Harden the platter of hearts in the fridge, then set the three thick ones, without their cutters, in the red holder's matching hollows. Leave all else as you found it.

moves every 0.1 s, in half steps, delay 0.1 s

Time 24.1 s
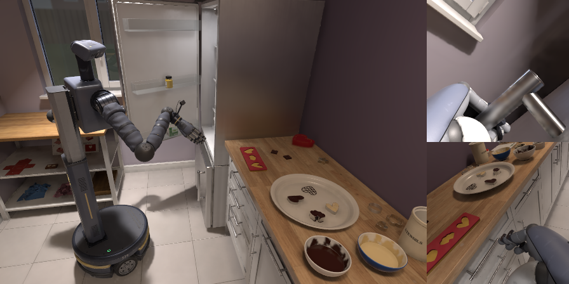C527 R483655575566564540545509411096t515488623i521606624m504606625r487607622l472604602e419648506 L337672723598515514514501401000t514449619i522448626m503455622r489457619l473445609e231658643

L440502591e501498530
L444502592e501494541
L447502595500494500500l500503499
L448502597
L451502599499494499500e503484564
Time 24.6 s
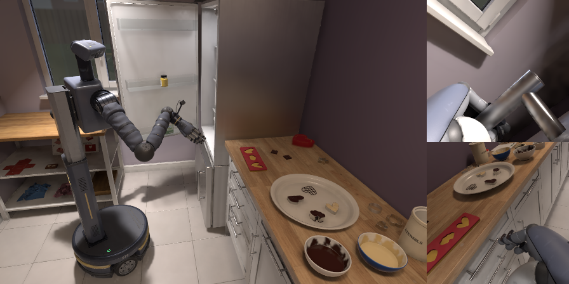C527 R483655575566564540545509411096t515488623i521606624m504606625r487607622l472604602e419648506 L325672747598514516516501401000t514449620i522448626m503455622r489457619l472446609e232657653

L455500601e507480568
L458502604
L461502604
L464502601
L468502600
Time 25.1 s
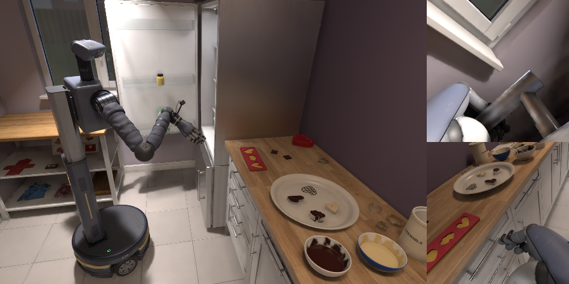C527 R483655575566564540545509411096t515488623i521606624m504606625r487607622l472604602e419648506 L317672774598514517517501401000t514449620i522448626m504455622r489458619l472446609e235653672

L473502593
L477502583
L480502572
L483502563
L483502552
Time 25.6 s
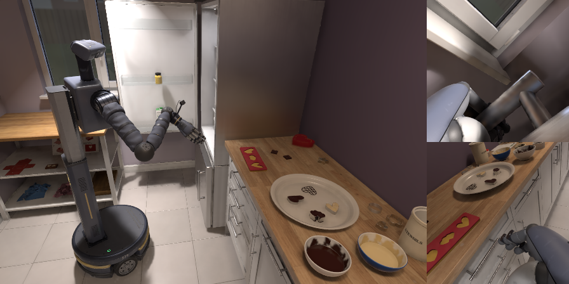C527 R483655575566564540545509411096t515488623i521606624m504606625r487607622l472604602e419648506 L314672795598514517517501401000t514449620i522448626m504455622r489458619l472446609e244648689

L485502542
L487502532499496501500
L488502522
L487502512
hold
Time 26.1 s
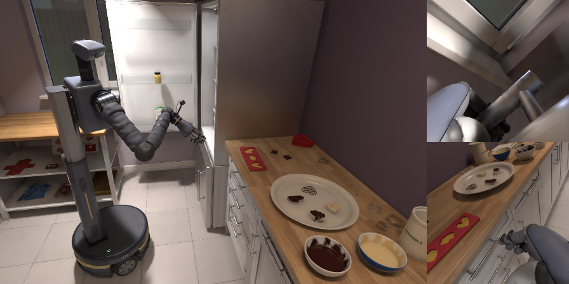C527 R483655575566564540545509411096t515488623i521606624m504606625r487607622l472604602e419648506 L313672804597514518518501402000t514449620i522448626m504455622r489458619l472446609e252646697

hold
L497500500500500500500
hold
hold
L494500500
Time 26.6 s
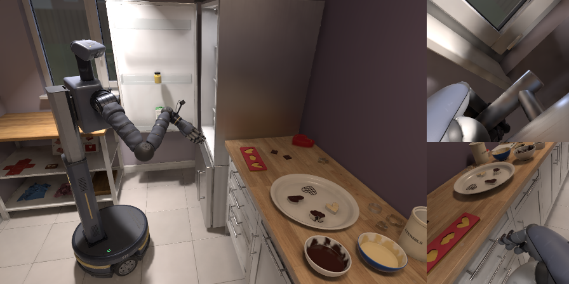C527 R482655575566564540545509411096t515488623i521606624m504606625r487607622l472604602e419648506 L313672804597514517517501402000t514449619i522448626m504455622r489458619l472446609e252646697

L499498499500500500500
hold
hold
Lt509465471i496531482
Li497531483m501508495
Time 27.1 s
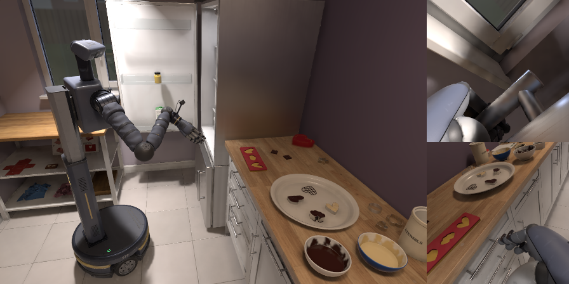C527 R482655575566564540545509411096t515488623i521606624m504606625r487607622l472604602e419648506 L313672804597514517517501402000t514449619i522448626m504455622r489458619l472446609e252646697

L499498499500500500500t508466470
Li497530483
Lt506467470
Lt505467470i498532483m498508496
Lt501479482i499518492m497504498l500501500
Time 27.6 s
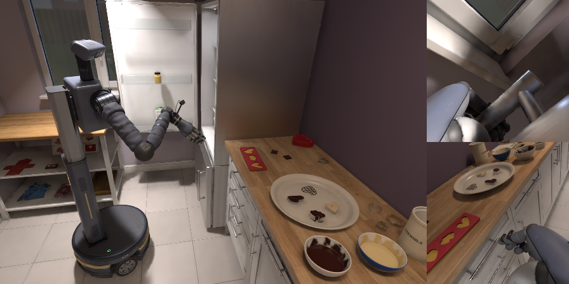C527 R482655575566564540545509411096t515488623i521606624m504606625r487607622l472604602e419648506 L313672804597514517517501401000t516450619i522447626m506456622r489458619l472447609e252646697

Lt497499495i503499501m498499502l501500500
Lt497504497i506494502m498495503r500499500l500498500
Lt499506498i508493502m500494503r500497500l500497500
Lt498507499i503493501m500493502r500495500l500496500
Lt497515502i501486501m500489502r500490501l500491500
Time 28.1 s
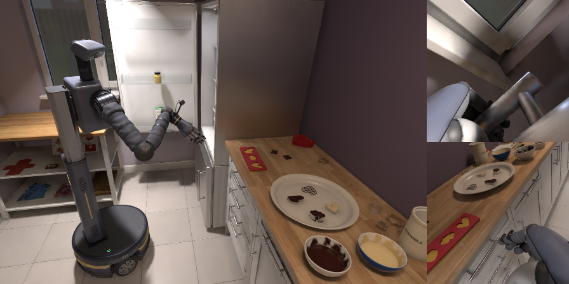C527 R482655575566564540545509411096t515488623i521606624m504606625r487607622l472604602e419648506 L313672804597514517517501402000t515453614i524440628m504454623r489456619l472445609e252646697

Lt497524505i500483502m499479504r499479502l500487501
Lt499529505i499483499m500477502r499476503l499481501
Lt501527505i498491498m500482501
Lt501514504m500487500r499486501l501488499
Lt501505503i499499499m500493500r499491500
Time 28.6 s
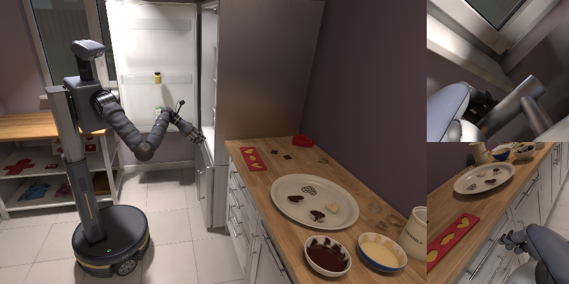C527 R482655575566564540545509411096t515488623i521606624m504606625r487607622l472604602e419648506 L313672804597514517517501402050t513489622i523421627m504426626r488428622l472423610e252646697

Lt502500502i499500499
L492500500t501497501i499501499l500499500
L470500501497496500500t500496500
L448498500m500500499
L436492497t500498500
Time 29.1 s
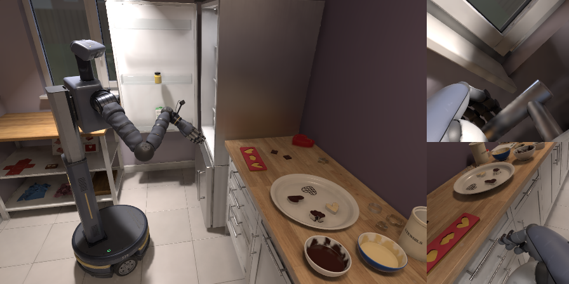C527 R482655575566564540545509411096t515488623i521606624m504606625r487607622l472604602e419648506 L307672804597515519519500402049t514486623i522422626m504422626r487422622l472419609e250645696

L432490496
L431490494t501499501i499501499
L431486491500498500500
L431476489500492500500
L435464482500484497500
